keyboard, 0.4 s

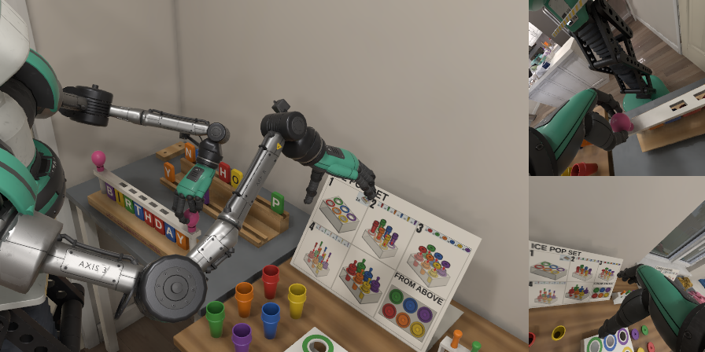R 159 591 861, 9 99 14, 97 -12 20, 96, tips 15 -12 123, 21 106 124, 4 106 125, -13 107 122, -28 104 102. L -173 823 1094, 0 100 -1, 58 0 81, 33, tips 16 -22 124, 24 -69 125, 5 -70 125, -10 -43 56, -22 -42 51. Base. Camera 993, 1 54 84, 100 -2 0

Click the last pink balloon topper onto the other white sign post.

L> d1 f1 s1 z5 thumb -2 31 8 index 1 -16 3 middle 0 -17 4
